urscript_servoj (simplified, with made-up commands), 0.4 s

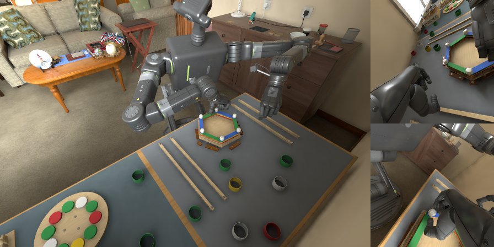R joints 91 29 -70 123 98 -72 -19, 339 18 46, 0 0 -100, -35 94 0, 17, tips 17 24 106, 17 70 108, 7 43 73, -10 40 63, -21 39 57. L joints 121 62 -94 124 88 -59 22, 480 164 92, 0 0 -100, -73 68 0, 16, tips 17 -25 106, 17 -69 108, 6 -43 74, -10 -40 66, -21 -39 60. Torso joints 119. Base. Camera 940 -333 637, -68 20 -70, 31 95 -3
right: servoj([1.5901, 0.5044, -1.2216, 2.1490, 1.7087, -1.2626, -0.3294])
right: rq_move(209)
right: set_thumb([0.017, 0.024, 0.106])
right: set_index([0.017, 0.070, 0.108])
right: set_middle([0.007, 0.043, 0.073])
right: set_ring([-0.010, 0.040, 0.063])
right: set_little([-0.021, 0.039, 0.057])
left: servoj([2.1145, 1.0798, -1.6428, 2.1602, 1.5375, -1.0321, 0.3839])
left: rq_move(211)
left: set_thumb([0.017, -0.025, 0.106])
left: set_index([0.017, -0.069, 0.108])
left: set_middle([0.006, -0.043, 0.074])
left: set_ring([-0.010, -0.040, 0.066])
left: set_little([-0.021, -0.039, 0.060])
set_torso([0.119])
set_base([0.000, 0.000, 0.0000])

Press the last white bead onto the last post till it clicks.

right: servoj([1.5978, 0.5024, -1.2154, 2.1475, 1.7178, -1.2673, -0.3258])
right: rq_move(208)
right: set_thumb([0.017, 0.024, 0.107])
right: set_index([0.017, 0.069, 0.108])
right: set_middle([0.007, 0.043, 0.074])
right: set_ring([-0.010, 0.041, 0.066])
right: set_little([-0.021, 0.039, 0.060])
left: servoj([2.1152, 1.0685, -1.6414, 2.1586, 1.5339, -1.0334, 0.3949])
left: rq_move(209)
left: set_thumb([0.016, -0.024, 0.106])
left: set_index([0.017, -0.069, 0.107])
